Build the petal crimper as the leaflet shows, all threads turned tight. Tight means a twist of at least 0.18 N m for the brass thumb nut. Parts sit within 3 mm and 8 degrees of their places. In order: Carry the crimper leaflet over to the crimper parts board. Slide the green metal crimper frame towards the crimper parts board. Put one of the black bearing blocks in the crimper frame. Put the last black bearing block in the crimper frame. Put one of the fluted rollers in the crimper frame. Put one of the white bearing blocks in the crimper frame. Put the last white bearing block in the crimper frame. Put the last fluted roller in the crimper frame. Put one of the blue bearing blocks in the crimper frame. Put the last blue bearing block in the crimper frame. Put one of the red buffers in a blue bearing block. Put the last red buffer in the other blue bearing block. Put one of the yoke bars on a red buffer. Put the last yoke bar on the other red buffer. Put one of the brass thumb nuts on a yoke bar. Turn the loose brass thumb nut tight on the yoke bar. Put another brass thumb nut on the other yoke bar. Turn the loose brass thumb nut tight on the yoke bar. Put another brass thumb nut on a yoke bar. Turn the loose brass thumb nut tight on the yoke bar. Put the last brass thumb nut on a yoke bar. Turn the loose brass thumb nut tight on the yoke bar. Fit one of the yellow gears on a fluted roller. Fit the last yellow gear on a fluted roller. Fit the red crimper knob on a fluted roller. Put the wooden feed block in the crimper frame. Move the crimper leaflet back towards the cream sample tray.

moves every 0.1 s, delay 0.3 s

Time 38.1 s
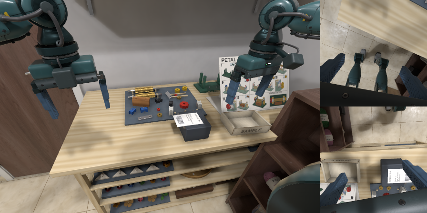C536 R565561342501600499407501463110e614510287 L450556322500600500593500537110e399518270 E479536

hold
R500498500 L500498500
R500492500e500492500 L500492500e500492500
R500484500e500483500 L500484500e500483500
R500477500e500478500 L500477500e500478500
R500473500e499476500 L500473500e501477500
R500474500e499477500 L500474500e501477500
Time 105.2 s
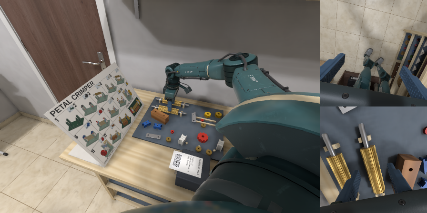C541 R515632399500600499469499405054e558549345 L383575234500600500531500595110e384535161 E458541

R502506501500499499500
R503513502
R502516502
R502515501501499500500
R501513500
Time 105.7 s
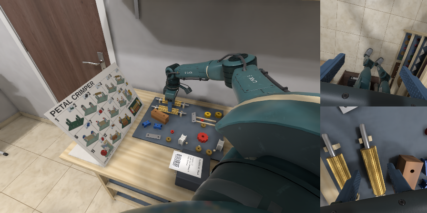C541 R515634400501600499470500405054e558549345 L383575234500600500531500595110e384535161 E458541

R500511500
R499507500
hold
hold
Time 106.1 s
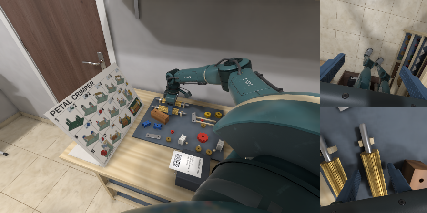C541 R516640400501600500471500404054e556552345 L383575234500600500531500595110e384535161 E458541

R500500500500501500460
R500500500500501500460
R500500500500500500460
R500500500500500500460
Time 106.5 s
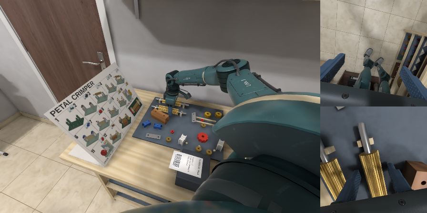C541 R516642400501600500471500404053e555553345 L383575234500600500531500595110e384535161 E458541

hold
hold
hold
hold
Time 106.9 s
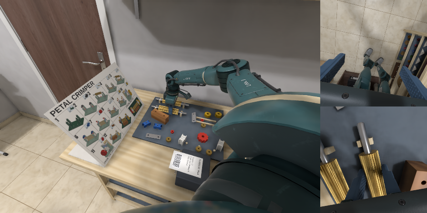C541 R516642400501600500470500405031e555553345 L383575234500600500531500595110e384535161 E458541

R501487500
R504474499
R518467495
R534467490
R547472487
R551477486
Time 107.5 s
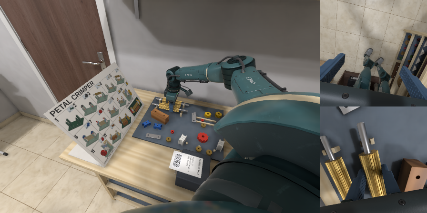C541 R517635399501600500470501405031e557551345 L383575234500600500531500595110e384535161 E458541

R554479485500499500500
R554479484
R554480484
R554479485
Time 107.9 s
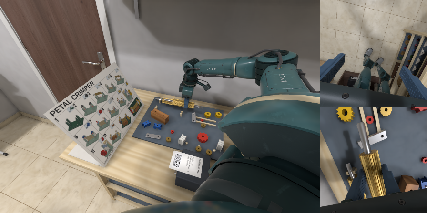C541 R537624394501600500470501405031e576544338 L383575234500600500531500595110e384535161 E458541

R553480485
R554482484499500500500
R555486484
R556490484e522498470
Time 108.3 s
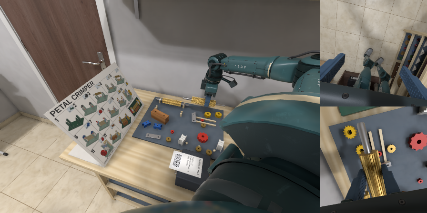C541 R561616387501600500471501404031e594541325 L383575234500600500531500595110e384535161 E458541

R556494483e520500471
R556497484e515500474
R557498484e513500476
R556499484
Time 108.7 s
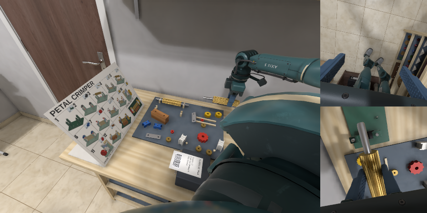C541 R585611381501600499471500404031e604539312 L383575234500600500531500595110e384535161 E458541

R550503485
R542508488
R525514493
R509516497
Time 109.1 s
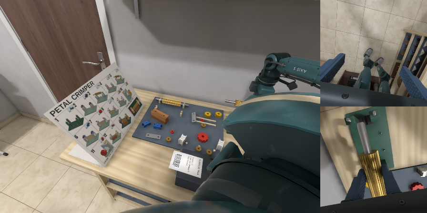C541 R609611374501600499471499404031e610540302 L383575234500600500531500595110e384535161 E458541

R500510500
hold
R499499500
hold
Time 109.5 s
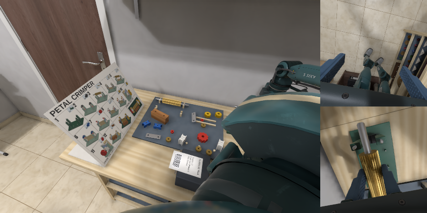C541 R618617371501600499471499404031e611540300 L383575234500600500531500595110e384535161 E458541

R500500500500500501500
R499505500
R499512500501500501500e499506501
R499516499
R499516499
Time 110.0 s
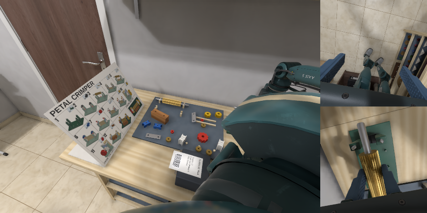C541 R618618371501600499471499404031e610540301 L383575234500600500531500595110e384535161 E458541

R499515500
R499515500
R500515500
R500513500
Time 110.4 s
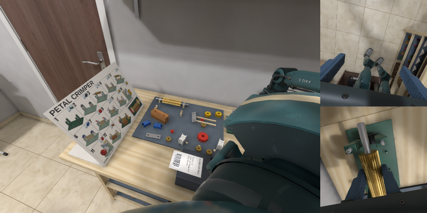C541 R618624371500600500471500404031e610541302 L383574234500600500531500595110e384535161 E458541

R499507500
hold
hold
hold
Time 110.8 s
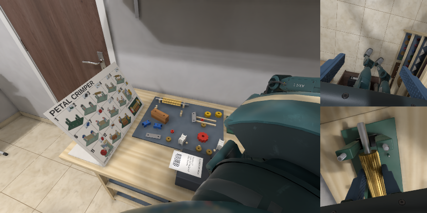C541 R618631371500600499471499404031e608542305 L383574234500600500531500595110e384535161 E458541

hold
R500502500
R500505499501500501500
R499508500
R499510500
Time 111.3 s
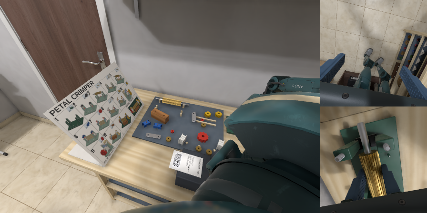C541 R617632371500600499471500404031e608542305 L383574234500600500531500595110e384535161 E458541

R499509500
R500506500
hold
R500501500
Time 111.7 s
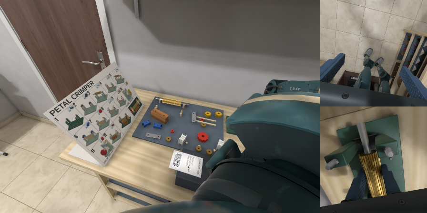C541 R617637371499600500471500404031e607543306 L383574234500600500531500595110e384535161 E458541

hold
hold
R500502500500500500510
hold
hold
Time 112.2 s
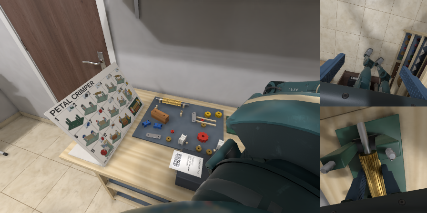C541 R618637371500600500471500404031e607543308 L383574234500600500531500595110e384535161 E458541

hold
hold
hold
R500487499e505501491
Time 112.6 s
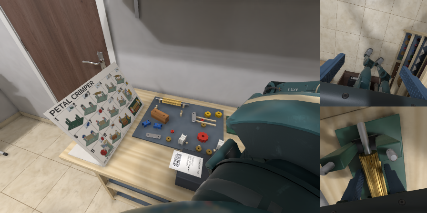C541 R618638371500600500471500404041e607543308 L383574234500600500531500595110e384535161 E458541

R498474498500499500500
R492466494500494500497
R485463490500488500500
R475464486500479500500e511491475
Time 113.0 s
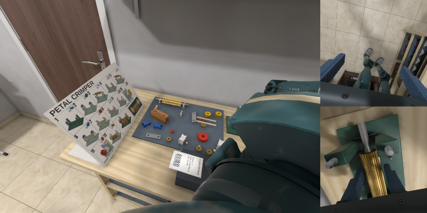C541 R617635371500600500471500404041e608544306 L383574234500600500531500595110e384535161 E458541

R469468482499473500500e510494475
R467474481499473500500
R468482482500475500500
R469495483500478500500
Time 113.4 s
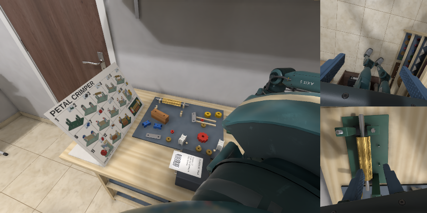C541 R611621367500600501489501401038e612540296 L383575234500600500531500595110e384535161 E458541

R470507484500478500500
R468515483499475500500e501502497
R466519481499472500500
R464522480500470500500
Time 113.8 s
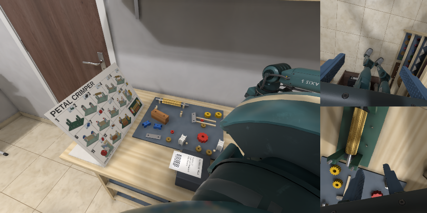C541 R596614359500600501530501405038e614538289 L383575234500600500531500595110e384535161 E458541

R462523479500469500500
R464523481500469500500e497500512
R469522483500472500500e497503512
R479520489500483500500
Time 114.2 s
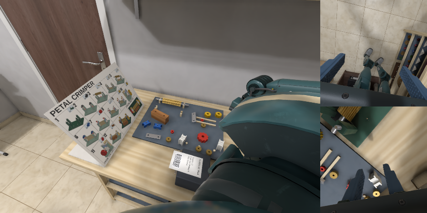C541 R581622350500600500567500426038e614537289 L383575234500600500531500595110e384535161 E458541

R489518494
R496511497
hold
hold
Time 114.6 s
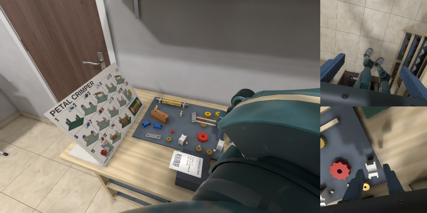C541 R569631344501600500587500451038e613538295 L383575234500600500531500595110e384535161 E458541

hold
R497505499
R494511498499501501500
R495513498
R499511499
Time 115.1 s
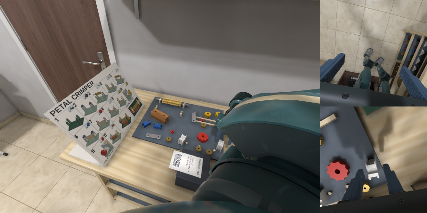C541 R569633343500600500587500451038e612538297 L383575234500600500531500595110e384535161 E458541

R500506500
hold
R500500500
R500500500500500500462
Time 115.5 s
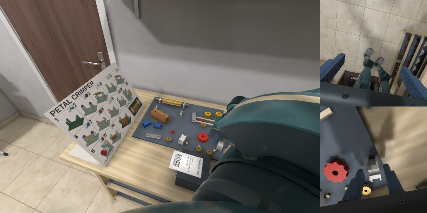C541 R567638342499600499587500450038e611539300 L383575234500600500531500595110e384535161 E458541

hold
hold
hold
hold
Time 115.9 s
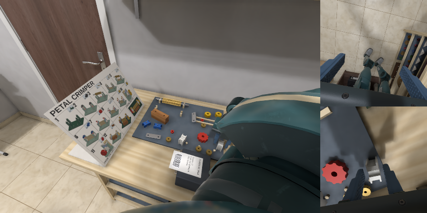C541 R567638342499600499587500450032e610539301 L383575234500600500531500595110e384535161 E458541

hold
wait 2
R501487501500499500500
R504473505
R514465515500497500500e506498483
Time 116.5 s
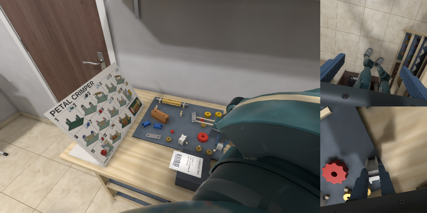C541 R567638342499600499587500450021e610539301 L383575234500600500531500595110e384535161 E458541

R523462526500495500500e504501487
R529461533500494500500e502501493
R530461535500494500500
R531464537500493500500
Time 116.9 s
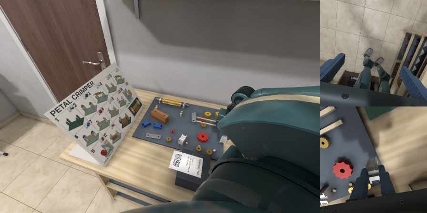C541 R571627347500600500588500453021e612538296 L383575234500600500531500595110e384535161 E458541

R533469539501493499500e496503512
R534480539501493499500
R531492537501493499500
R523503527500494499500
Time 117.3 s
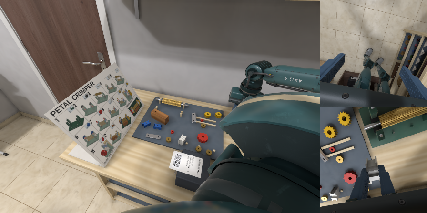C541 R584611363500600499593500462021e613538295 L383575234500600500531500595110e384535161 E458541

R513510517
R506508507501499500500
hold
hold
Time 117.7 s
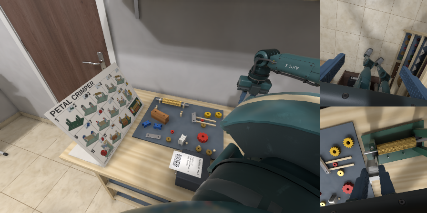C541 R596608377500600499596500471021e609539303 L383575234500600500531500595110e384535161 E458541

hold
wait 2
R500509500499500500500
R501516501
R501515501
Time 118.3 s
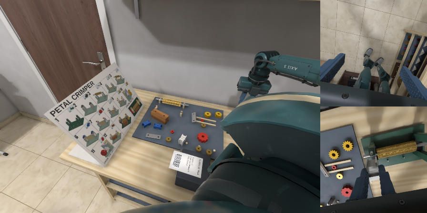C541 R597610378500600500596500471021e609539305 L383575234500600500531500595110e384535161 E458541

R500511500
R499512500
R499515500
R499519501
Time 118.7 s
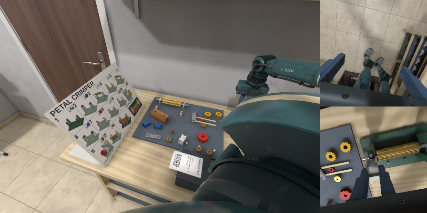C541 R597615378500600499596500471021e608539306 L383575234500600500531500595110e384535161 E458541

R499522501
R499522500e497504507
R499520500e496504508
R499515500500500500500e497502507
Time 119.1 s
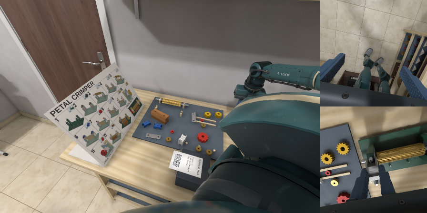C541 R597621378500600499596500471021e607539309 L383575234500600500531500595110e384535161 E458541

R499509500e497501505
R500504501e499501503
Re500501502
hold
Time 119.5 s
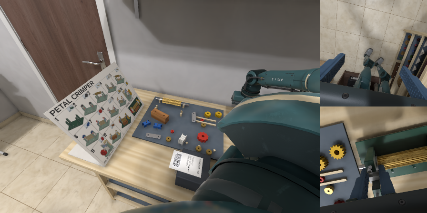C541 R597629378500600499596499471021e605540312 L383574234500600500531500595110e384535161 E458541

hold
R499503500500500500510
hold
R500501500
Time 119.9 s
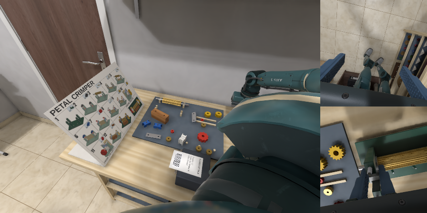C541 R597629378500600499596499471021e605540312 L383574234500600500531500595110e384535161 E458541

hold
hold
hold
R500487500
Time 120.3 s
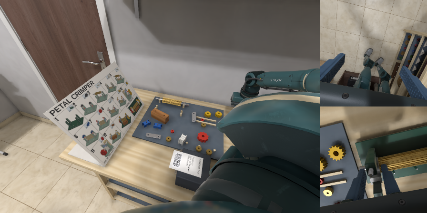C541 R597630378500600499596499471031e604540312 L383574234500600500531500595110e384535161 E458541

R499473500500500500509
R495461497e510497484
R487457494500501500500e508499484
R470472488500503500500e506499488
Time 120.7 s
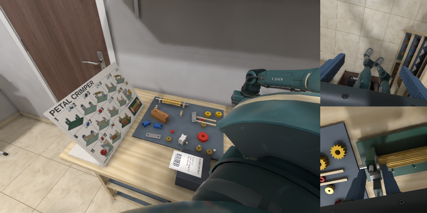C541 R596626378500600499596500471031e605540311 L383574234500600500531500595110e384535161 E458541

R455494482500505500500e503499494
R447507479500506500500e500499500
R446512479500506500500e497500507
R446515479500506500500e494501512
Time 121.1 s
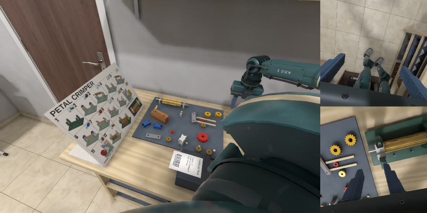C541 R587613374500600500595499468040e608539305 L383575234500600500531500595110e384535161 E458541

R446516479500506500500e491501516
R446515479500506500500e488502520
R446514479500507500500
R447515479500507501500
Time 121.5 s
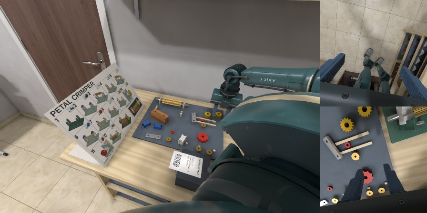C541 R564619365501600500591499460040e607539307 L383575234500600500531500595110e384535161 E458541

R447515480500506501500
R451514481500506500500
R457514483500505500500
R471516488
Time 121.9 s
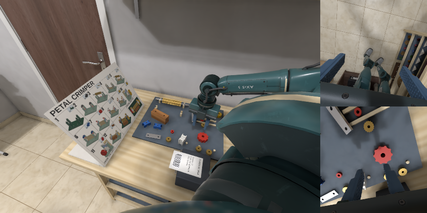C541 R541625355501600500587500451040e601540317 L383575234500600500531500595110e384535161 E458541

R485516494500502501500
R495510498
hold
hold
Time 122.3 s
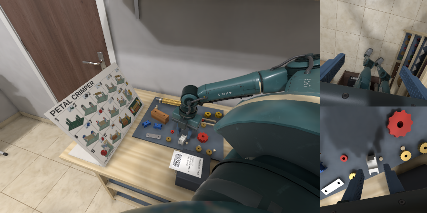C541 R526631349501600500584499446040e591543328 L383575234500600500531500595110e384535161 E458541

R502505502499500500500
R503511504
R503513503
R501511501
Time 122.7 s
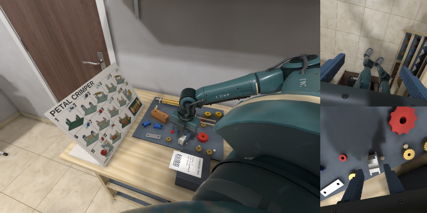C541 R525633349500600500584500446040e589544330 L383575234500600500531500595110e384535161 E458541

R500507500
hold
hold
R500500500500500500460
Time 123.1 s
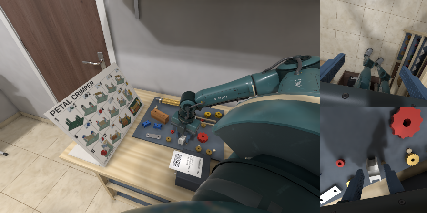C541 R526638350500600500584500446040e588545331 L383575234500600500531500595110e384535161 E458541

hold
hold
hold
hold
